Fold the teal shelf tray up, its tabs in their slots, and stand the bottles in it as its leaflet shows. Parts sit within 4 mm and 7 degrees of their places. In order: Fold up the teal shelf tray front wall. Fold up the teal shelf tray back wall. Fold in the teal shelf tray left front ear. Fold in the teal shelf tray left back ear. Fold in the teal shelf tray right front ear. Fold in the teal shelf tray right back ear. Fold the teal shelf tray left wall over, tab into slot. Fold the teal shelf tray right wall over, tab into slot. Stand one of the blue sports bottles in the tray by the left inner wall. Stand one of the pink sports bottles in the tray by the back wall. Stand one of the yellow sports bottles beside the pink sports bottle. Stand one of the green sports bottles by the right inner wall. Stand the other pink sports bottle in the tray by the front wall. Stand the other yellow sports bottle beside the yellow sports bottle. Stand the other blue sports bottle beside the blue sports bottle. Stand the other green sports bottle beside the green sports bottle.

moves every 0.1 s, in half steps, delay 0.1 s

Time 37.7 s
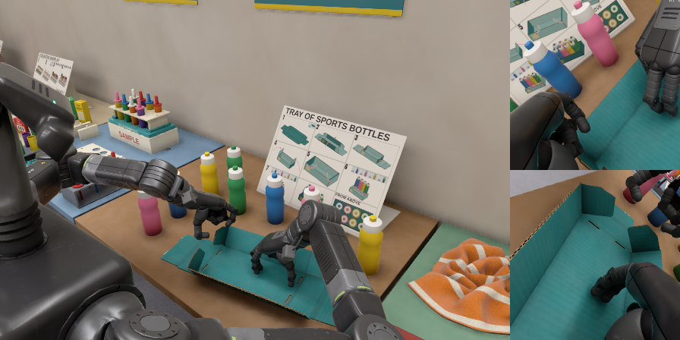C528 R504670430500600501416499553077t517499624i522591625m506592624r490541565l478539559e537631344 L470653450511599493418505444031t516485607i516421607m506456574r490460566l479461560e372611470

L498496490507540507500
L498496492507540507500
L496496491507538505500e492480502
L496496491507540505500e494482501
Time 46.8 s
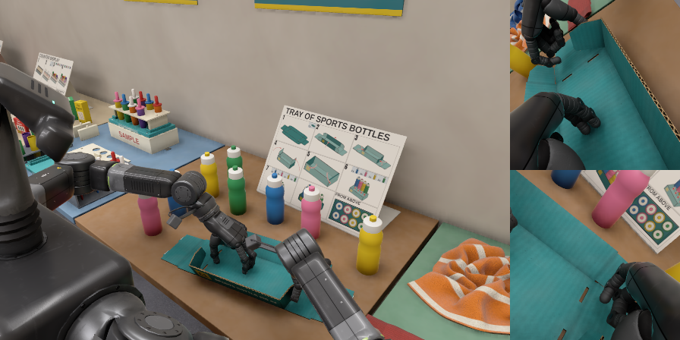C528 R518667418494600503541500591031t515515607i516578608m506544574r490540566l478539560e541630319 L478670441501600501409501541068t515495625i523412625m506411625r490460566l478461560e381616470

R447506519 Lm500487501
R452512505t502500500
R465512497
R481510496
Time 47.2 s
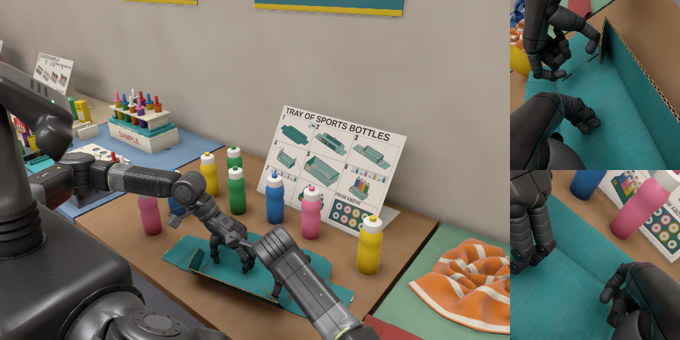C528 R509668421494600503541500591030t514516607i516578608m506544574r490540566l478539560e539633327 L478670441501600501409501541068t515495625i523412625m506411625r490460566l478461560e381616470

R497498494t502500500
R509478494
R515450495
R510420498
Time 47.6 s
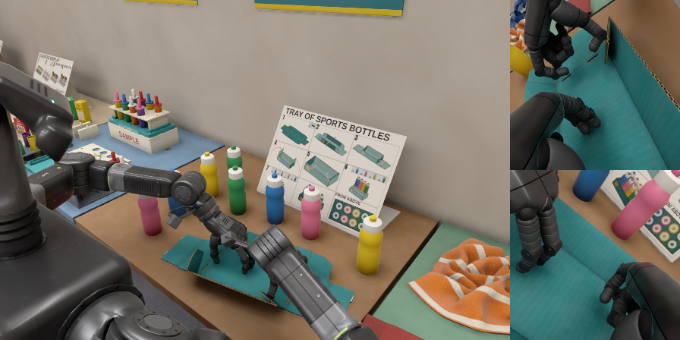C528 R507666419494600503541500591030t517516607i516578608m506544574r490540566l478539560e539633327 L478670441501600501409501541068t515495625i523412625m506411625r490460566l478461560e381616470

R504420499t500499500
R500452502t499500500 Lt499497500m501487501
Rt499500500
hold
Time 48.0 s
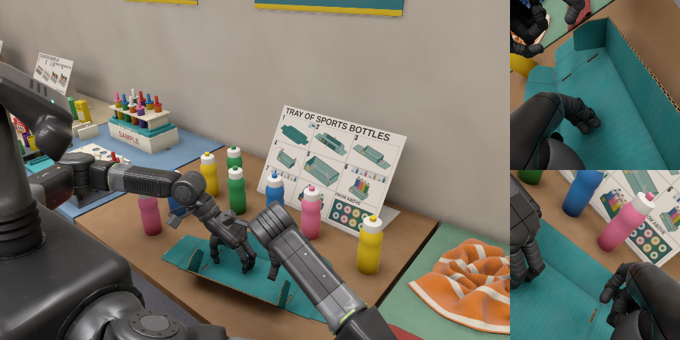C528 R508653419494600503541500591030t517516607i516578608m506544574r490540566l478539560e541627330 L478670441501600501409501541068t515495624i523412625m506411625r490460566l478461560e381616470

hold
hold
hold
R505502503 Lm501488501
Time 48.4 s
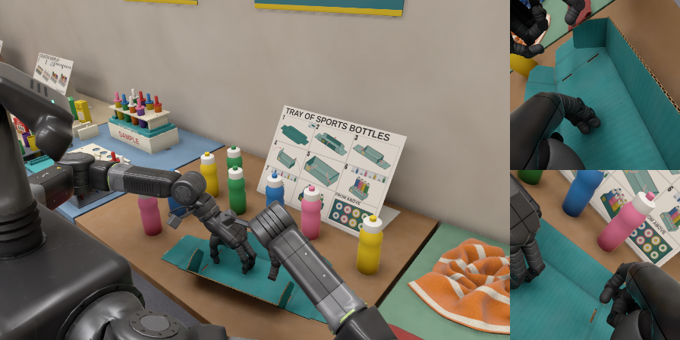C528 R508653419494600503541500591030t516516607i516578608m506544574r490540566l478539560e541627330 L478670441501600501409501541069t515495624i523412625m506411625r490460566l478461560e381616470

R507502503
hold
Lm500488501
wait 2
R525502513499500504500 Lm500489501
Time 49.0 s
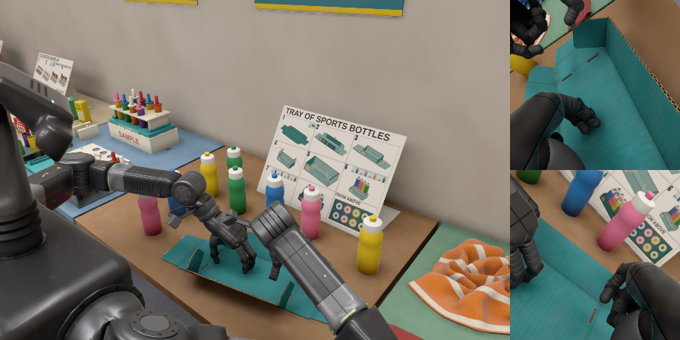C528 R509654419494600503541500591030t516516607i516578608m506544574r490540566l478539560e541628330 L478670441501600501409501541069t515495624i523412625m506411625r490460566l478461560e381616470

R561504529496500509500
R587504540494500511500e507482503 Lt499498500
R596504544493498514500 Lm501489501
R598502544493498514500
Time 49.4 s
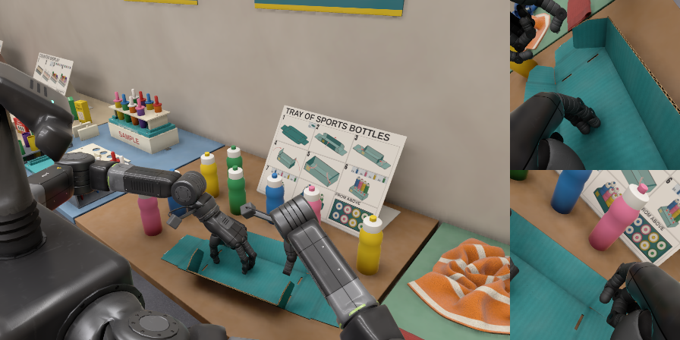C528 R518654424489599500541504591030t516516607i516578608m506544574r490540566l478539560e542626330 L478670441501600501409501541069t515495624i523412625m506411625r490460566l478461560e381616470

R592504543494498511500
R567524532497500507500
R532556516
R503582493 Li500499500
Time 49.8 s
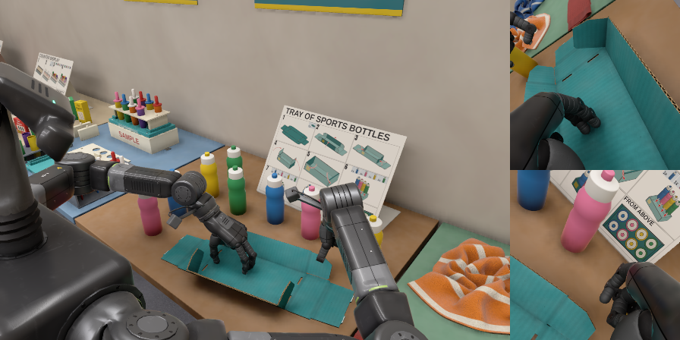C528 R536656432481598495539512591030t516516607i516578608m506544574r490540566l478539560e542624336 L478670441501600501409501541069t515495624i524412625m506411625r490460566l478461560e381616470

R487590474500500500500
R477560458
R471512445 Lm500489502
R457488445 Lt498497501
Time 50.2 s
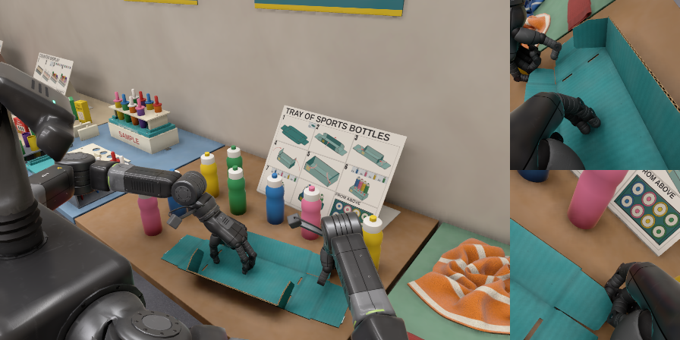C528 R535670428481598496539511591031t516516607i516579608m506544574r490540566l478539560e540630330 L478670441501600501409501541069t515495624i524412625m507411625r490460566l478461560e381616470

R447484457 Lt499496501
R437490478498498500500i501496499m500499500e502494489 Lt499495501
R429494502501498496500i501494499
R431502522502498491500 Lt501494500i500502500m500498500l500500499
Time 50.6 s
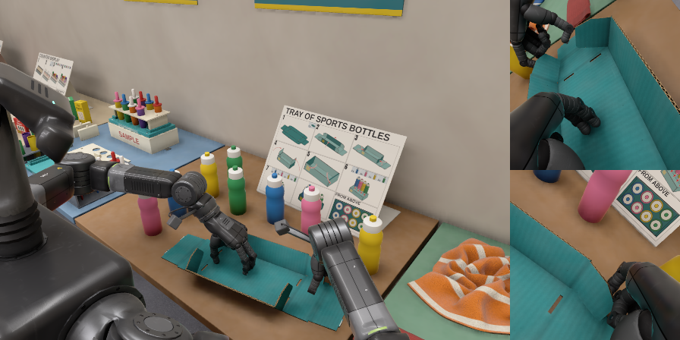C528 R529666419482598497541510591032t516516607i515582608m507543573r490540566l478539560e541629322 L478670440501600501409501541071t514497624i524411625m507412625r490460566l478461560e381616470

R444508537506500487500i501497500 Lt501491500i500504500m500503500r500500498l501500498
R458516543506500487500i500499500 Lt502487500i500506500m499506499r500500497l501500497
R468520547506500489500 Lt501487500r500500497
R483516538504500491500i500501500 L494530503t501490500i500503500m499503500r500500497l501500497
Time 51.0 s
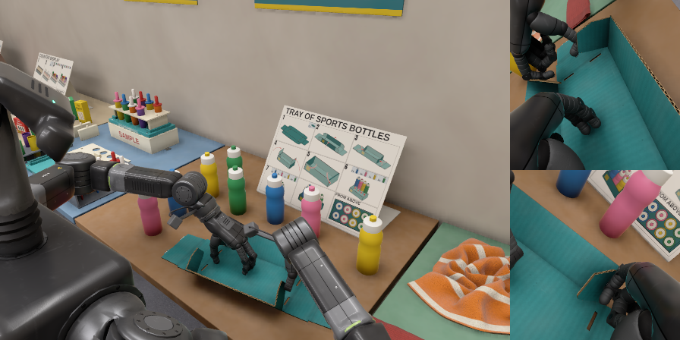C528 R515668425490599502541503591029t516516607i516576607m506543574r490540566l478539560e539633329 L479670440501600500409501541070t514498624i524413625m507412625r490460564l479461558e382616470

R494510524 Lt501491501i500502501m500499501r500500497
R505492507i500502501 Lt501493501m500498501l500500498
R514472497i500503501 Lt500494501i499501501m500497501r500499499l500499499
R513440495 Lt500495500i499501500l500499500
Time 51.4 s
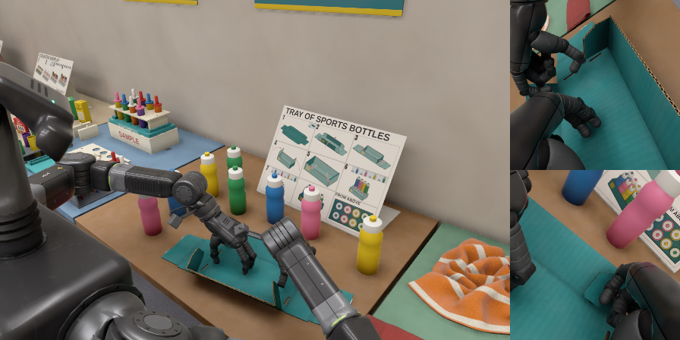C528 R513670430494600504541499591029t516516607i516576607m506543574r490540566l478539560e538635334 L478670441501600500409501541068t515497624i524412625m506416625r490460561l479461555e382616470

R508414498 Lt500496500r499499501l500500501
R475422495503502495500 Lm500496500r499500502l500500502
R431458483510504488500e500492520 Lr500500502
R408490475513504483500 Lr500500502l500500502
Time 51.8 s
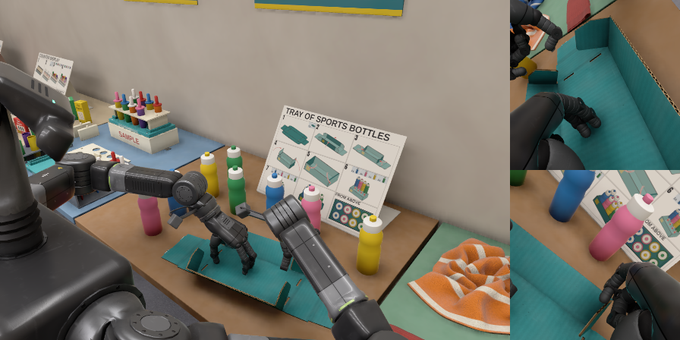C528 R514655429495600505542498591030t516516607i516578608m506543574r490540566l478539560e540629336 L479670440501600500409501541068t515497624i524412625m506416625r490459561l479460556e382616469

R414498476513504483500 Lt500496501i499500500
R440498485510504488500 Lr500500501
R475500495 Lr500500501
Ll501501501
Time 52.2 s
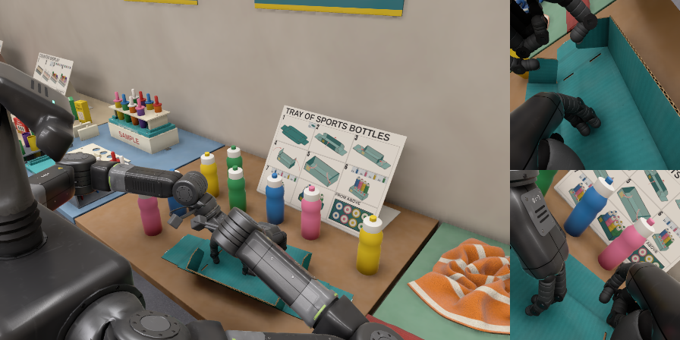C528 R497653424507599514544484589030t516516607i516578608m506543574r490540566l478539560e537632341 L479670440501600500409500541069t514497624i524412625m506413624r490459563l478460558e382616470

Lr500500501
hold
Rt500499501i499503501m500500501
Rt501489509i499516505m499506515r500501505l501499501
Rt501474512i501534505m498531536r498512532l501501519
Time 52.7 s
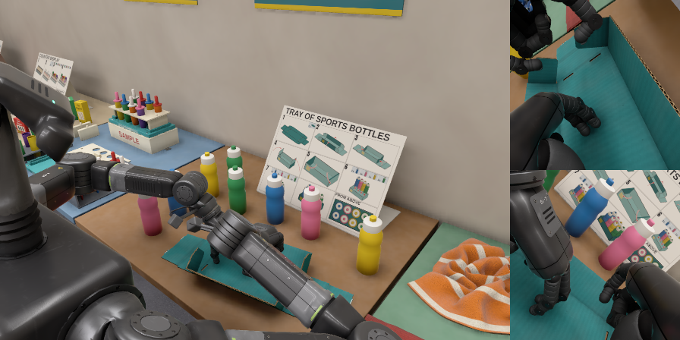C528 R497653424507599515544484588031t516516607i516579608m506543575r490540566l478539560e537632342 L479670440500600500409500541069t515497624i524412625m506414624r490459565l479461559e382616470

Rt500461504i504542498m498560536r496549548l496524542
Rt498460490i506530495m499571518r496580532l490564536
Ri504517494m500556497r499575503l487581503
Ri502506497m500529492r502542489l495555484
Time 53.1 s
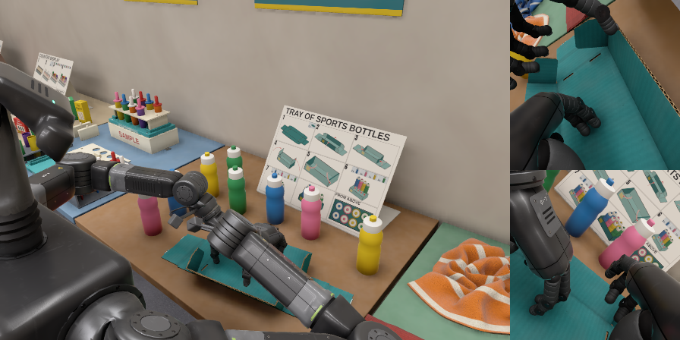C528 R497653424507599514544484589096t516474616i519624610m504601616r486587616l474566604e537632342 L479670440500600500409500541069t515497624i524412625m506414624r490459565l479461559e382616470

Rm500511495r502516492l501521485
Rl502508491
R498516500498502500500l501504495
R495540497496504501500l500503496
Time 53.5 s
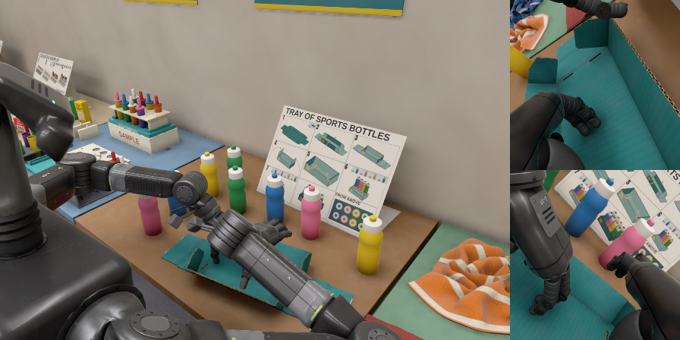C528 R497653424507599514544484589096t515464607i521629607m504630608r488631605l469622587e537632342 L479670440500600500409500541069t515497624i524412625m506414624r490459565l479461559e382616470

R495548497498504500500
R500542500502502500500
R512522518l500500501
R524506540498500502500
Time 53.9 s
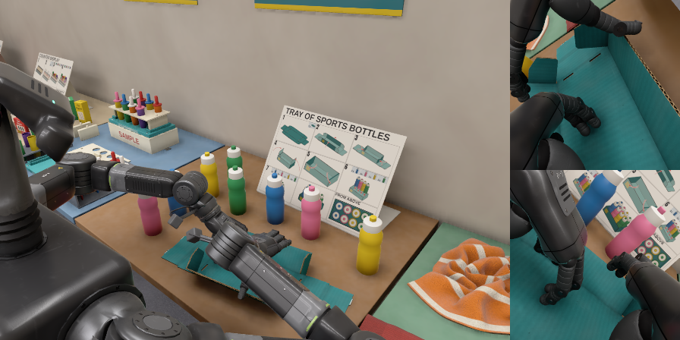C528 R496660423507599513546485588096t515464607i521630607m504630608r488631604l469625583e535637340 L479670440500600500409500541069t515497624i524412625m506414624r490459565l479461559e382616470

R527490546487502507500l500501500e503476534
R523490534476500513500 L494532503
R523490536471500516500
R532496549469500518500
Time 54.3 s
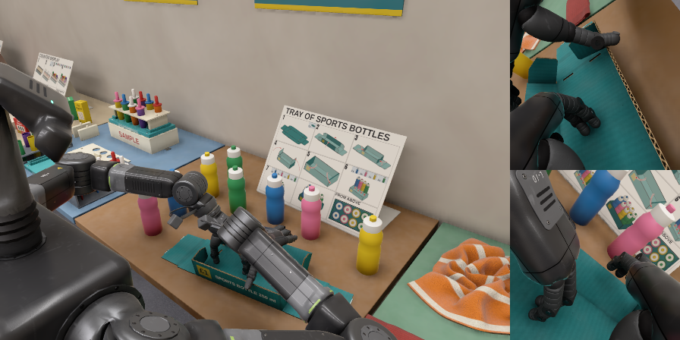C528 R500660430502600504546495588096t515463606i521630607m504630608r488631604l469625584e535633346 L479670440500600500409500541070t514497624i524412625m506413624r490459565l479461559e382616469

R529510545474500515500l500501499
R514526522483500509500
R488522480
R461500438504500497500
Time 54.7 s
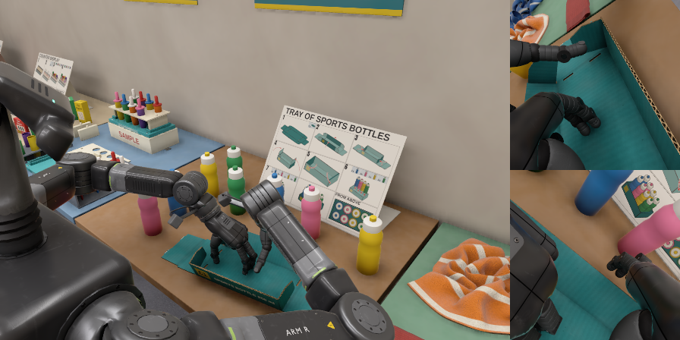C528 R504662436492599485546517587096t515464606i521630607m504630608r488631604l469625584e533630354 L479670440500600500409500541070t515497624i524412625m506413624r490459565l479461559e382616469

R460492432511500494500
R475504458517500491500
R491514483515500491500i500496503
R497514496513500493500i500496503
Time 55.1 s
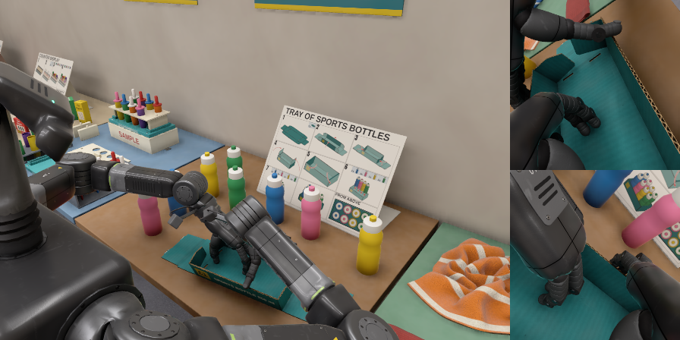C528 R498662426496600493546509588096t515464606i521633605m504631608r488631604l469625583e535633347 L479670440500600500409500541070t514497624i524412625m506413624r490459565l479461559e382616469

R500510502507500496500i500495504 Lt501497500
R503508504504500497500
R508504511i500495504
R518502517e505490503
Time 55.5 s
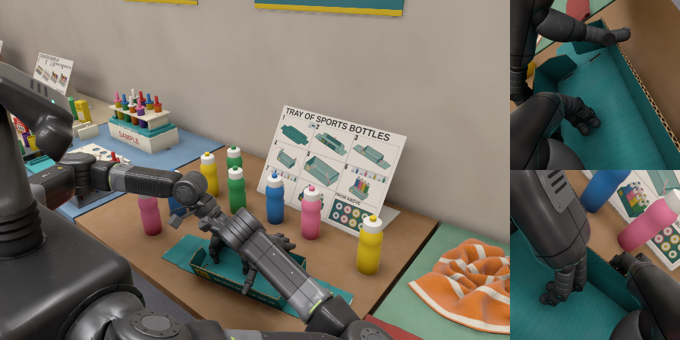C528 R498663426499600499547501588096t515463606i521631606m504630608r488631604l469625583e535635344 L479670440501600500409500541070t514497624i524412625m506413624r490459565l479461559e382616469

R518502519
hold
hold
Rt498501500i499499500
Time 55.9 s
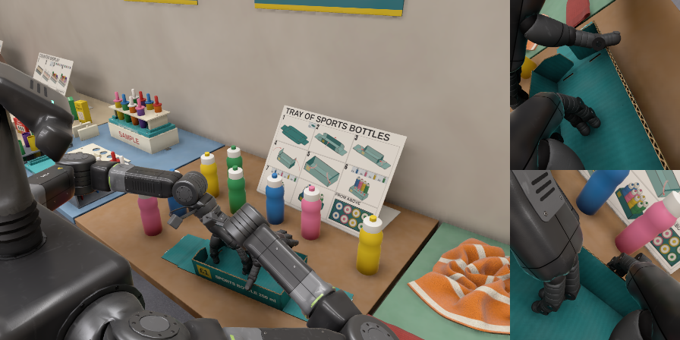C528 R500663428499600499547501589096t516463606i522628609m504630608r488631604l469625583e535633346 L479670440501600500409501541070t514497624i524412625m506413624r490459565l479461559e382616469

hold
R505504503i499500500 L494510503i500499501
R505500503t498502501i499501499 L494478503t501498501m500497501r500500501l500500501
R504498501t498502502 L496442503t501501500i500499500m500498501
L498412500t500502500i500499500m500498501r500500501
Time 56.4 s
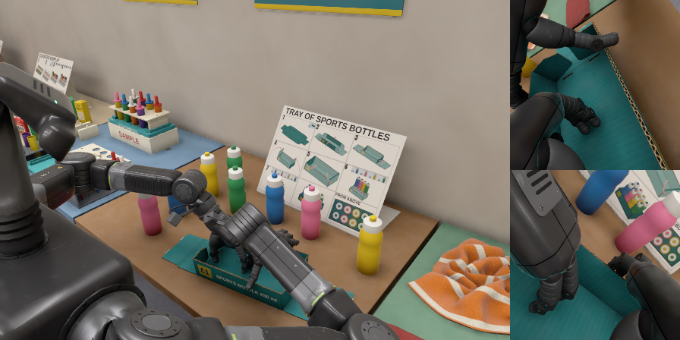C528 R500663429499600498547502588096t515463605i521629607m504630608r488631604l469625583e535633346 L478667441500600500409500541070t515495625i524411626m506411625r490460565l479461559e382616470

L492412500m500499500
L483422505i500499500e487458505
Rt499502501i501500500 L483446507
L491476504
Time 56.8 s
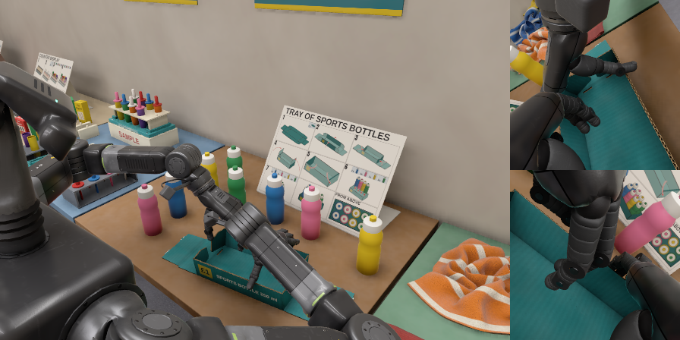C528 R500663429499600499547501588096t515463606i520630607m504630608r488631604l469625583e536633346 L476650442500600500409500541073t515497624i524410626m506409625r490460566l479461560e380608471

hold
Rt499502502
Ri500499501
L500498498
Rt500501501m500496503r500496503l501497504 L498498500500498500500t500496500i500503500m500503500
R500498500m500491507r500490508l501496505 L494500503498488498500t500491500i500508500m500509500
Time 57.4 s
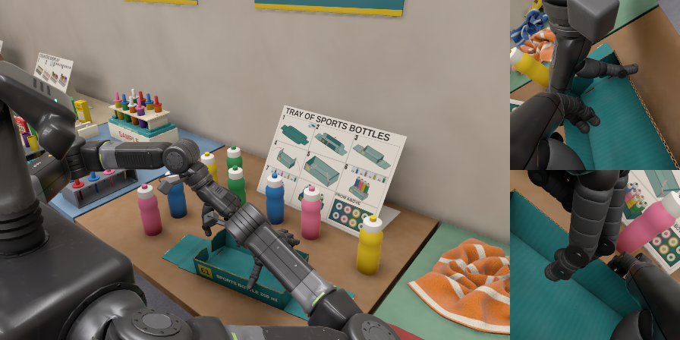C528 R500663429499600499547501588096t515464606i521630607m504630608r488631604l469625583e535633345 L475649442500600500409500541073t515497624i524409626m506409625r490460566l479461560e379606471

R500496500t500505504i500497502m500499500r500494505l501496505 L491502506496476499500t500488500i500511500m500512500
R500496498r499500500 L485502507494466499500t500496500i500501500m500502500
R500496498t500507505i500497502m500502497r499500500l501498502 L483500507494462499500t501482498i499508499m500508498r500500498l500500498
R500496498t500504503m500500501r500498501 L482502510493460497500t500498500i500504500m500503500r500500501l501500500
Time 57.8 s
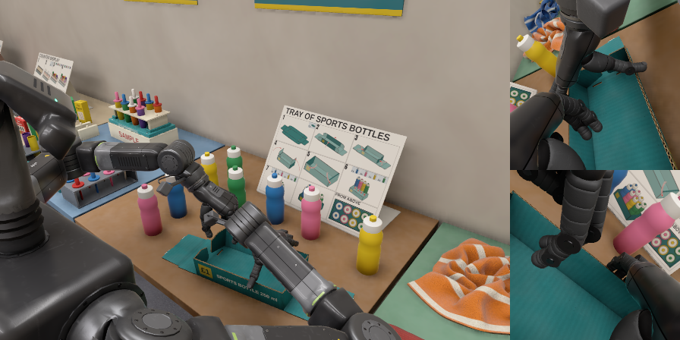C528 R500662429500600499547501588096t515464607i521628608m504626611r488626609l470621588e536633346 L474649443500600498405501531054t515488624i524418626m506419625r490460566l479461560e375606471

R500496498m500499501r500499501 L483502509493460497500t500492499i500506499m500506499r499500500l501500500
Ri500498502r500499501 L483502509494460499500t499505501i501500500m500499501r500500501l500500501
R500496498t499502501i500497502 L483500509494460499500
Rr500498501 L483500509493460497500e477498498
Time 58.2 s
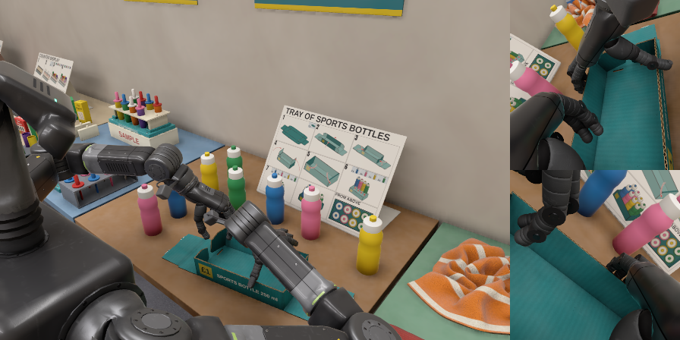C528 R500662429500600499547501588096t516467609i521627609m504627610r487626609l471619590e536632345 L470650446503600493400503498041t515480624i523423625m506424625r490460566l479461559e369606471

Rl500499501 L483502509493460497500t500502500
L482502510494462499500
L482500510492460500500
Rt500501501i500499501 L483500509492460500500
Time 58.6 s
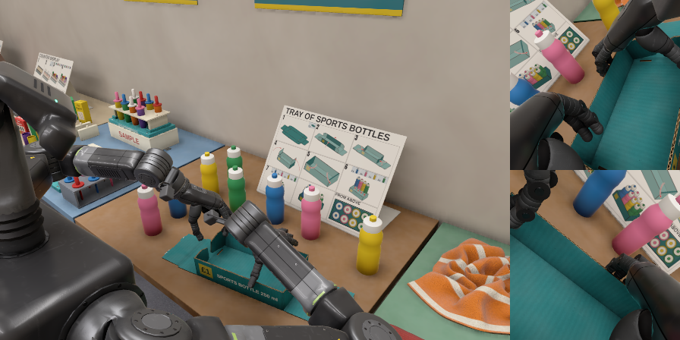C528 R500661429500600499547501588096t515468609i521626610m504627610r487624610l471619591e536632346 L467650448508599490405504470047t515484625i524422625m506422625r490460566l479461560e365607470

L483502509494460499500
L483502509494460499500
Rm500499501r500499501 L483502509494460499500
L483502507494460499500
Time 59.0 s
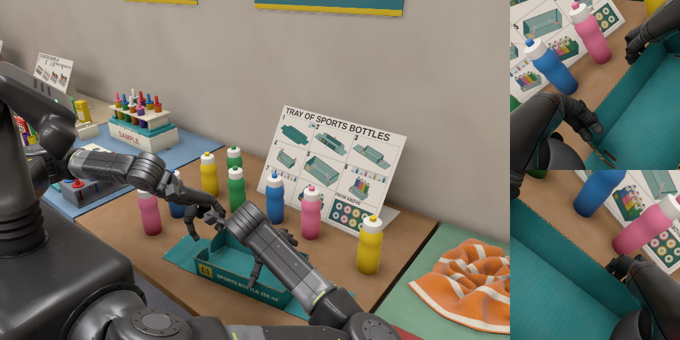C528 R500661429500600499547501588096t515468610i521626610m504627610r487624610l471618591e536632346 L464651450511599487415503447047t515484625i524422625m506422625r490460566l479461560e363608470

Rr500498501 L483502507493460497500
Ri500498501 L483502507493460497500e504502499
R500500498r500498501 L482506510494460499500e504500501
L483510507494462499500
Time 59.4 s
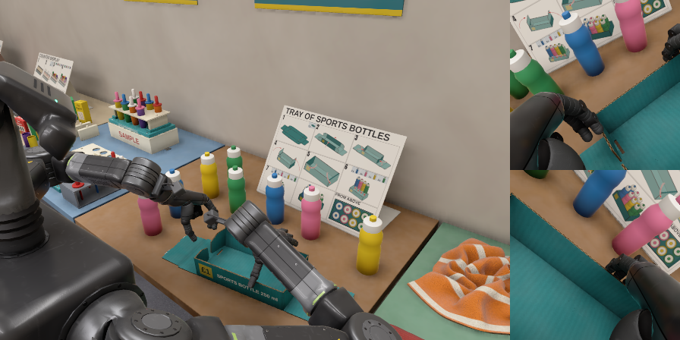C528 R500661429500600499547501588096t515468610i521625610m504626611r487623611l471618591e536632346 L460652452518597486438500422047t515484625i524422625m506422625r490460566l479461560e362610469

L485520507494464499500
L491542504494472499500
Rr500498501 L500560498496484501500
L512552489
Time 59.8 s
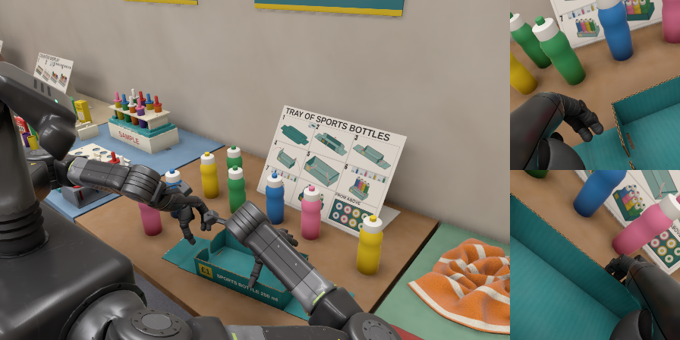C528 R501662429500600499547501588096t515468610i521625610m504626611r487623611l471618591e536632346 L457656454522597487459497409047t515484625i524422625m506422625r490460566l479461560e363613469

L523528483502498500500
L527510480
L523504483
Ri499500500 Le519496502
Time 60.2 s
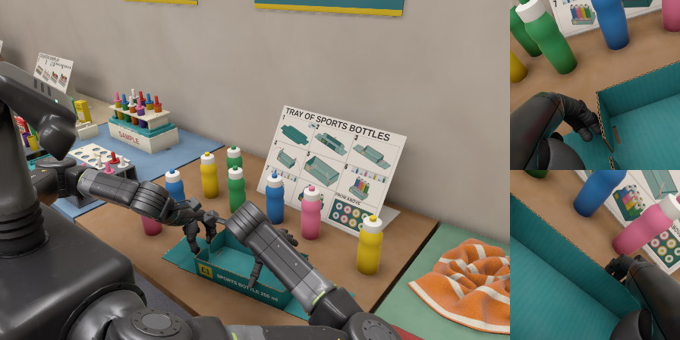C528 R501662429500600499547501588096t515468610i521625611m504626611r487622611l471618591e536632346 L461664452522597487462497408047t515484625i524422625m506422625r490460566l479461560e369618469

hold
hold
L500498498
Rt500504503i501499501r501500500
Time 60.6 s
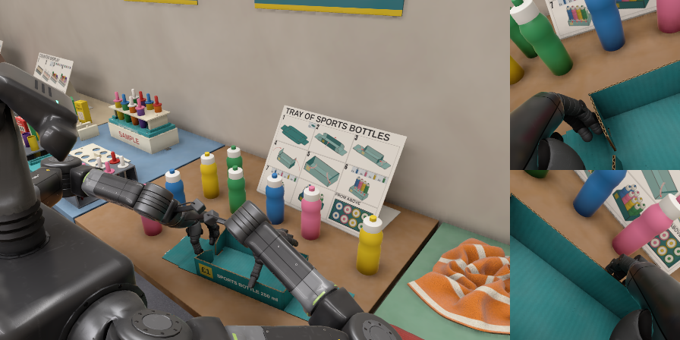C528 R501662429500600499547501588096t515468610i520625610m504626611r487622611l471618591e536633346 L463664451522597487462497408047t515484625i524422625m506422625r490460566l479461560e372617469

hold
R497498496
Ri500498501m500499501r500499500l500499501 L502498498
R497498496
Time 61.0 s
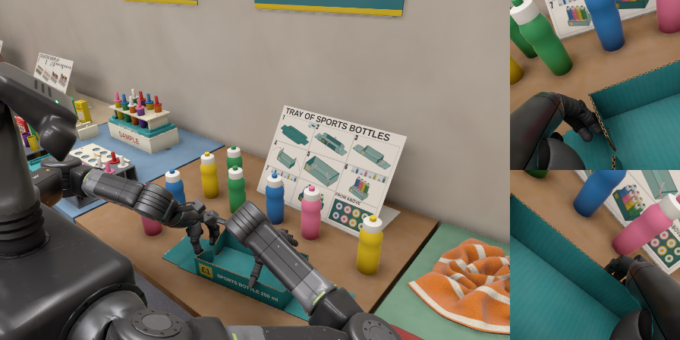C528 R501662429500600499547501588096t515469611i521625611m504626611r488623611l471618591e536633346 L463664451522597487462497408047t515484625i524422625m506422625r490460566l479461560e372617469

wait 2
Rt500501501
R498498498
R498496498
hold
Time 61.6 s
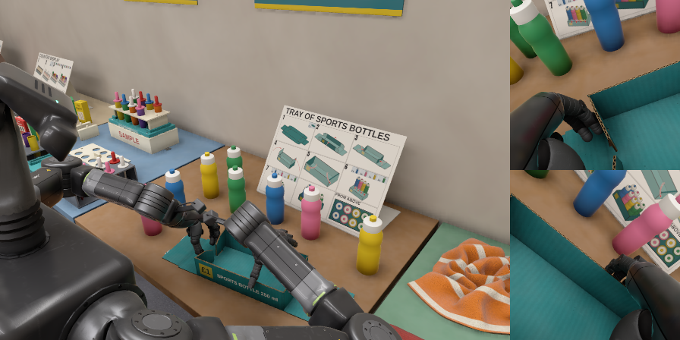C528 R500661428500600499547501588096t515470612i521624611m504625612r487623611l471618592e536633346 L463664451522597487462497408047t515484625i524422625m506422625r490460566l479461560e372618469

Ri500498502
Rt500502501i500497502m500499500
Rt500503502m500499501r500499501
Ri500497502m500498501r500501500l501499501
Ri500497502
R500496498t500503502i500496502r501500500
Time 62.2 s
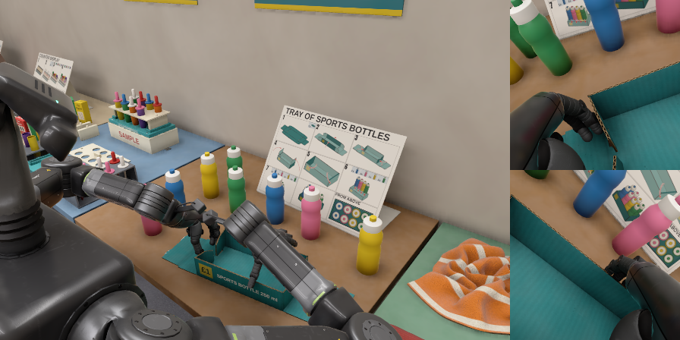C528 R500661428500600499547501588096t515471613i520623612m504624613r487622611l471617592e536633346 L463664451522597487462497408047t515484625i524422625m506422625r490460566l479461560e372618469

Rm500499501r500499500
Ri500496502l500499501
Rt500503502i500496503m500498501
Rt500505502i500495503m500498501r500501500l500498501
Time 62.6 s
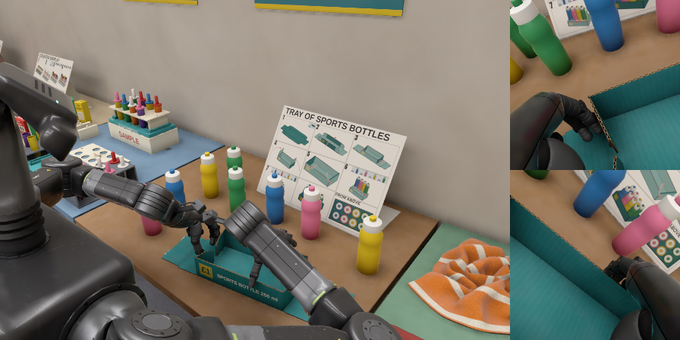C528 R500661428500600499547501588096t515473614i520622613m504622614r488622611l472616593e536632346 L463664451522597487462497408047t515484625i524422625m506422625r490460566l479461560e372618469

Rt500506503i500494503m500497502l500498501
Rt500507503i501493503m500497502l500499501
Rt500508504i501493504m500497502r500499501l500499501
Rt500508504r500498501
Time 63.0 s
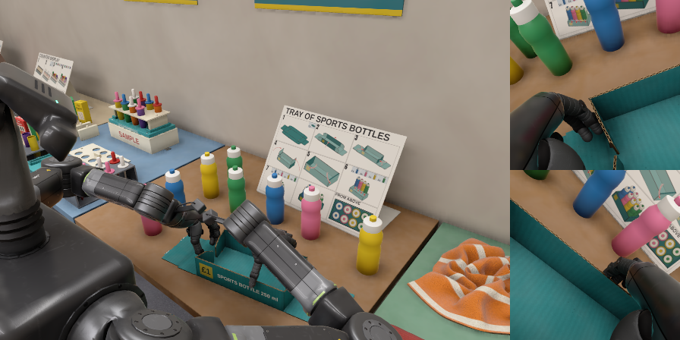C528 R500661428500600499547501588096t515476616i520619615m504619616r487623611l472614594e536632346 L463664451522597487462497408047t515484625i524422625m506422625r490460566l479461560e372618469

Rt501509504i500493503m500498501l500499501
Rt501510504i500493503m500497501r500498501l500499501
R500502500t501511504i499492504
Rt501511504i499491504m500497502l500498501 Li499500501
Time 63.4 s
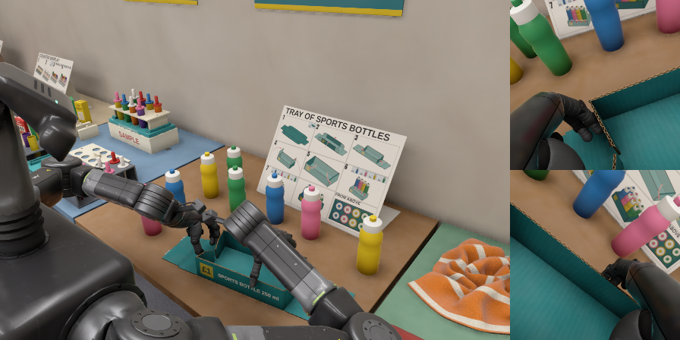C528 R500661428500600500547500588096t515479618i521616616m504617617r487621612l472613595e536632346 L463664451522597487462497408047t515484625i524422625m506422625r490460566l479461560e372618469

Rt501512504i499490504m500496502r500499501l500499501
Rt502514504i500489504m500494502l500499501
Rt502515505i500488505m500494503r500499501l500499501
Rt502516505m500493503r500498501l500498501 Li501500499
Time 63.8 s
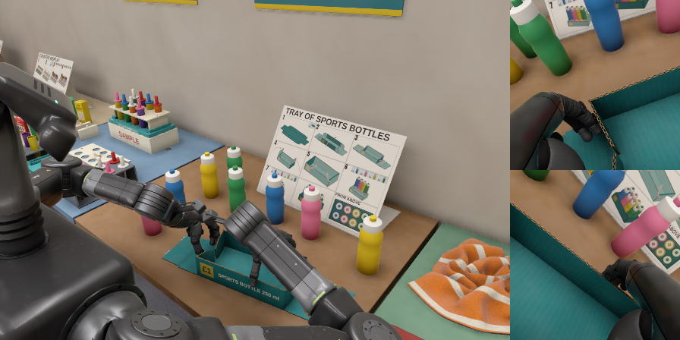C528 R500661429500600500546500589096t514481618i520616617m504616618r488620613l472612597e536632346 L463664451522597487462497408047t515484625i523422626m506422625r490460566l479461560e372618469

Rt501518505i499487505m500493503r500498501
Rt501520505i499486505m500492502r500498501l500499501
Rt502521506m500491503r500498501l500499501
R499502496t502522506i500485506m500490503
R501496496501500504500 L487486505500502498500
R503488495502500508500t502520505r500499501 L470472512499506494500
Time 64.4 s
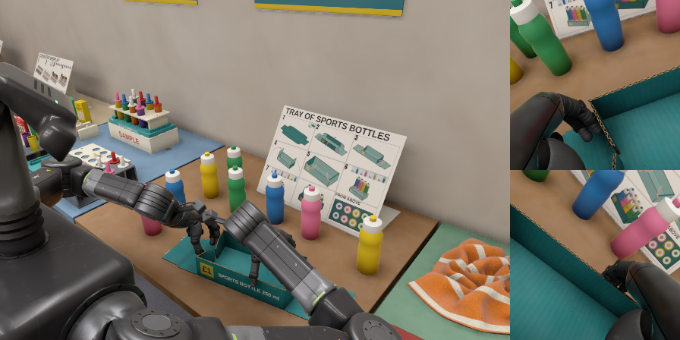C528 R500660429500600500546499589096t514481619i520615618m504615620r488616615l472609599e536632346 L463664451522597487462497408047t515484625i524422625m506422625r490460566l479461560e372618469

R507476493505500513500t501517505i499487505 L460452516499510494500
R510464490509500517500t500515504i499489504m500492502 L460438514501512494500
R514462489512502518500t499514504i499491503m500493502 L464424513501514494500
R514462489512502518500t499512504i500492503 L463416511501516496500
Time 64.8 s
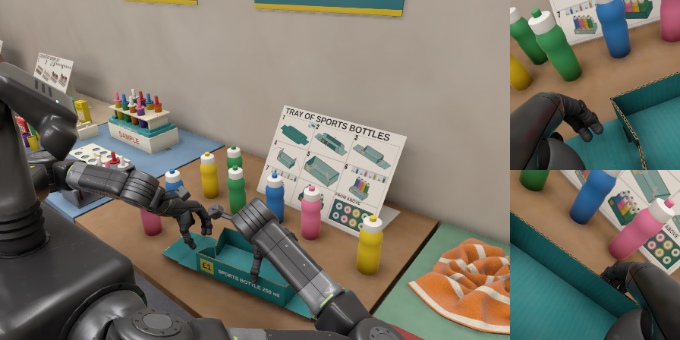C528 R501656428492600504546500589096t516480618i520615619m504614621r488616616l472608599e538632341 L457656454525596485456498410047t515484625i524422625m506422625r490460566l479461560e360613469

R516464489510500518500t499511504i500492503m501494502 L463406511503518495500e436450486
R518464488510500520500i500493503 L462400512503518493500e431450481
R518466488512500518500t499509503i499494502m501495501 L456410513500516490500
R518470486511500516500t500508502i499496501m500496500 L449424518500516488500
